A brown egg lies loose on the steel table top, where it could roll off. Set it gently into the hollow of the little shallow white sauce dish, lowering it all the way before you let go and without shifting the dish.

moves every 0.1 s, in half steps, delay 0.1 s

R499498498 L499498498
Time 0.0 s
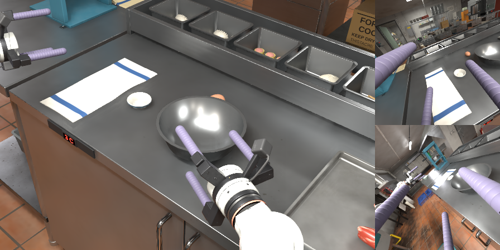C539 R510642410462507592591484539116e512638255 L420642512584507554554508416116e275651444

L503500503501502502500
L509504508501504504500
L525508516502510509500
L543514521505516514500
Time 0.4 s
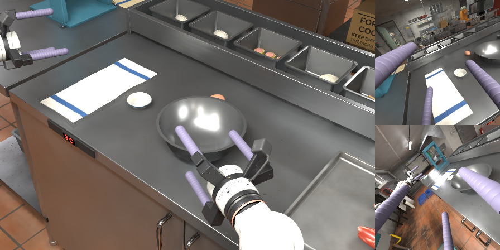C539 R510642410462507592591484539116e512638255 L422643513585509552552510415116e276648445

L552516523506518516494
L554514519505516514500
L551512516503514513500
L553512515506514513487
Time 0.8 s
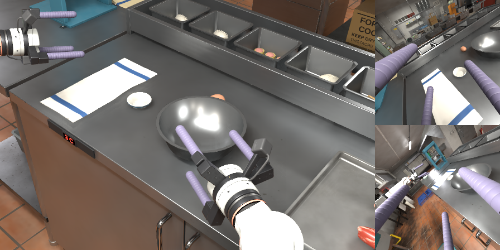C539 R510642410462507592591484539116e512638255 L434647518589517542539519410110e283631458

L562516512505516514500
L570518510503518516500
L577518509506518516487
L586520507506518516500
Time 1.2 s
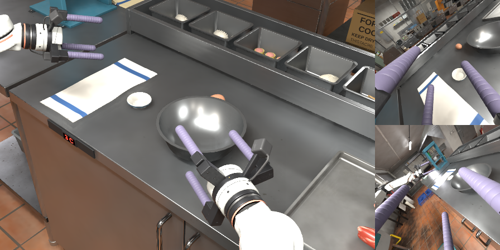C539 R510642410462507592591484539116e512638255 L448651522592525531524526406092e297613469

R497498497 L589520504505518517490
L589520501505518517500
L589520501506518516495
L589524501506518516500e618470522
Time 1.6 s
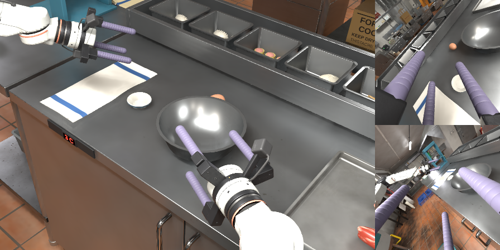C539 R510642410462507592591484539116e512638255 L469656523591536519507531405071e320601477

L589526499507520517500e622478515
L591530497507520517500
L592532496507520517500
L594536495507520520500
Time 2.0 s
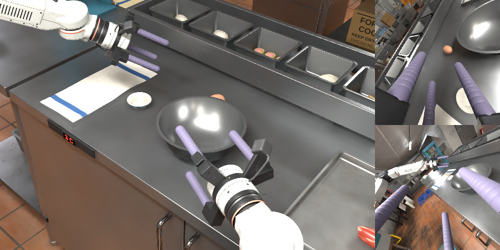C539 R510642410462507592591484539116e512638255 L489663522588547507488536407070e347595480

L590540493507520520500
L583542491507520517500
L571544493507518517500
L558542494506518516500
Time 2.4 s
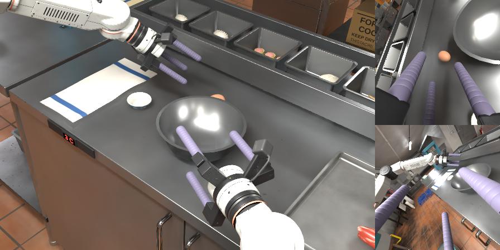C539 R510642410462507592591484539116e511639255 L510673521580560496468537413070e376598477

L549540492505516514500
L536536492505514512500
L525528492505510509500
L513518497504506507500
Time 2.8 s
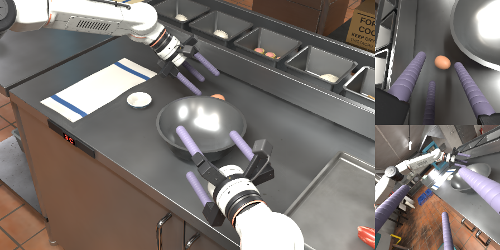C539 R510642410462507592591484539116e511639255 L520682519572568488453536419070e395608472

L504510499503504503500
L500504500501502502500
hold
L497498497
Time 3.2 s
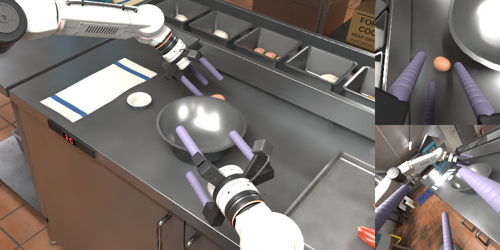C539 R510642410462507592591484539116e511639255 L522684519570571487450535421070e401613469

hold
hold
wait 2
L493496498
hold
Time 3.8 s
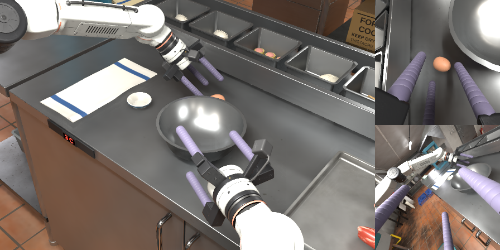C539 R510642410462507592591484539116e511639255 L522685518570571488450535421070e401613469

hold
L494498500
hold
L496498498
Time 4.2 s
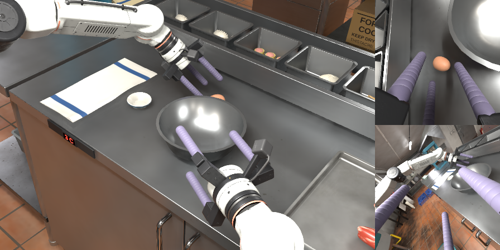C539 R510642410462507592591484539116e511639255 L521684519570571488450535421070e400613470

L500506497
L506520498500500500494
L513536497
L516544497502500499487
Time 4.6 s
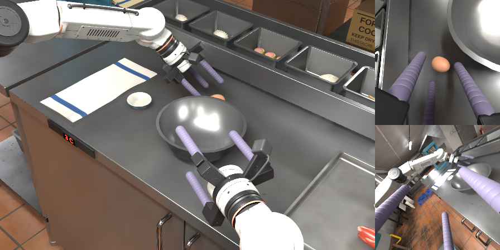C539 R510642410462507592591484539116e511639255 L523688518569571487450535421070e402615469

L513542497
L510530496
L503518497
L500510497
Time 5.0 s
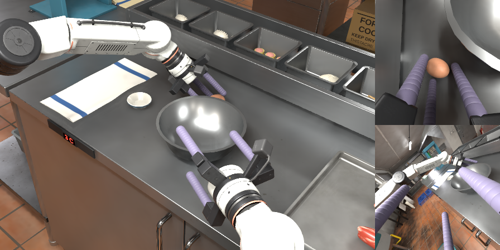C539 R510642410462507592591484539116e511639255 L527696518570571488450536421057e407625466

hold
hold
L497498497500498500484
hold
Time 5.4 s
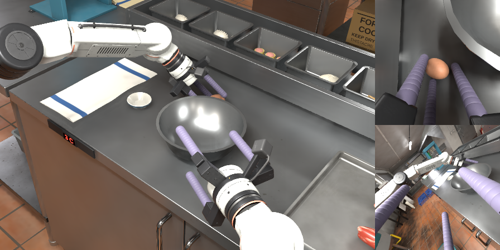C539 R510642410462507592591484539116e511639255 L527697518570571488450536421057e408627466

hold
hold
hold
L493494498
L493486498500500500495
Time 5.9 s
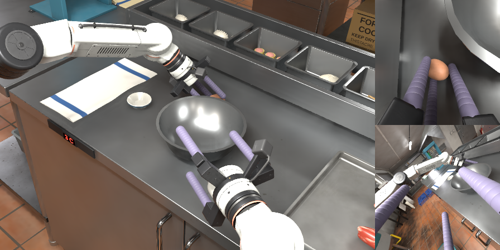C539 R510642410462507592591484539116e511639255 L527697518570571488450536421044e408627466

L496482498
L496482498
hold
L495494497
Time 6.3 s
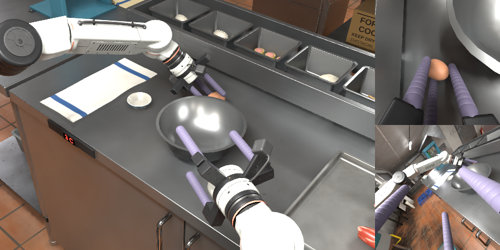C539 R510642410462507592591484539116e511639255 L527695518570571488450536421044e408624466

hold
hold
L483496499
L470496500
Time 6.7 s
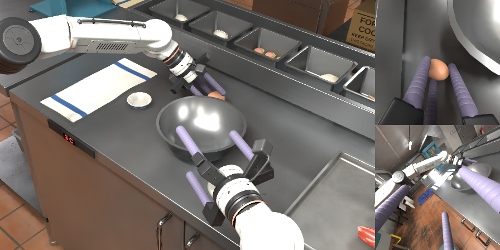C539 R510642410462507592591484539116e511639255 L527694518570571488450536421044e407624466

L456496501499498498500
L446498499499494498500
L441494499500492500500
L432488499501488507500
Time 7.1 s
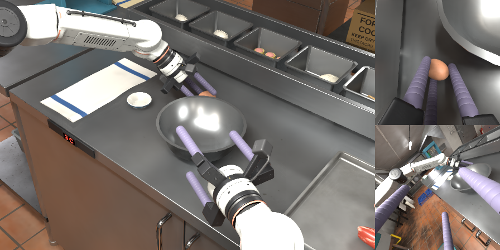C539 R510642410462507592591484539116e511639255 L519695518570570490453536419044e398615472

L423484501501484513500
L422480499500482518500
L423478501498480525500
L426480501498480531500
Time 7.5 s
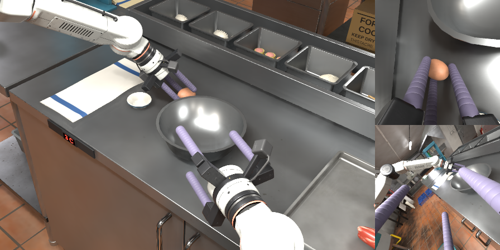C539 R510642410462507592591484539116e511639255 L503692518566575498460533415044e388597472

L428482503498480531500
L430488503498482531500
L429492504497484530500
L433496503495486528500
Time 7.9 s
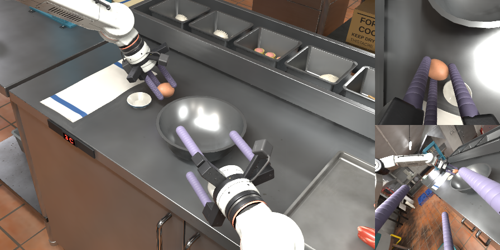C539 R510642410462507592591484539116e511638255 L488689519547588505467524409044e391582463

L438500502496490525500
L446502499497494518500
L457502500498496513500
L469502501498498510500
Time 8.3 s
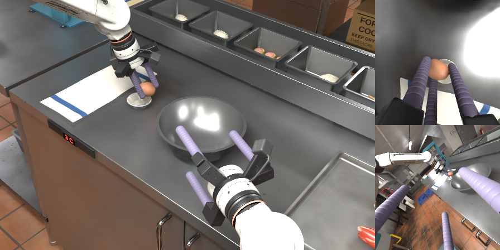C539 R510642410462507592591484539116e511638255 L475689520531595506471516406044e393576457

L480500502
L490498498
hold
L497496500
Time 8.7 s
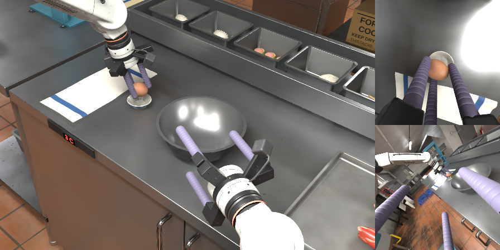C539 R510642410462507592591484539116e511639255 L470689520527596506471514405044e393576457

hold
hold
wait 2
L499498498
hold
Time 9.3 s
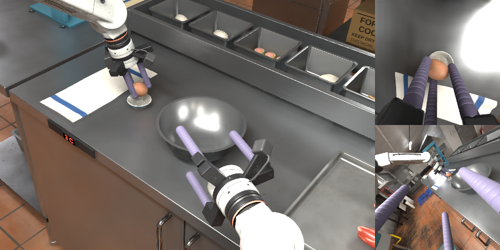C539 R510642410462507592591484539116e511639255 L470689520527596506471514405044e393575457

hold
L497500500
L497502500498500504500
L497504500498500510500
L496508501497500518500
